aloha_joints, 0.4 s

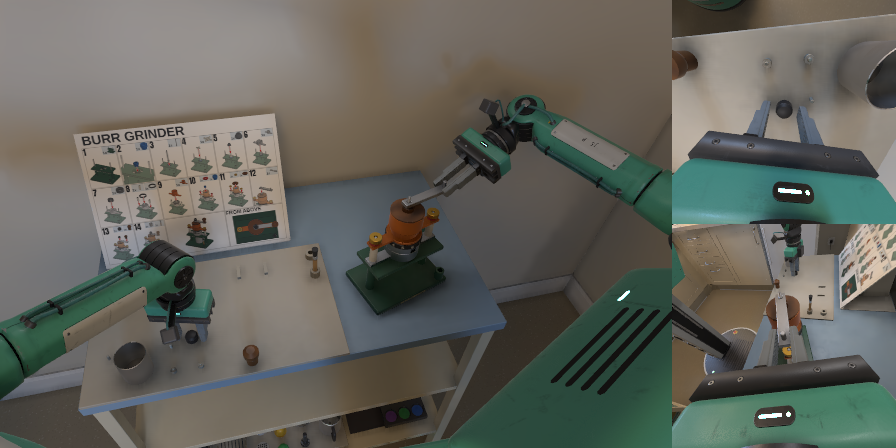R joints 87 39 -85 67 -32 84 -85, 672 -158 243, -30 83 -47, 94 35 1, 17. L joints 92 61 -109 104 86 -73 31, 557 366 28, 0 0 -100, 21 98 0, 40. Torso joints 587. Base. Camera 26 197 841, 69 -15 -71, -18 -98 3
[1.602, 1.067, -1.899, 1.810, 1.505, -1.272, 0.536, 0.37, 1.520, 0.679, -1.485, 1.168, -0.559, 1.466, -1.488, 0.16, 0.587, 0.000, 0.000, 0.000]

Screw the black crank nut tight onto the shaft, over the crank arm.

[1.600, 1.063, -1.912, 1.804, 1.502, -1.256, 0.534, 0.37, 1.522, 0.679, -1.485, 1.170, -0.561, 1.465, -1.486, 0.00, 0.587, 0.000, 0.000, 0.000]
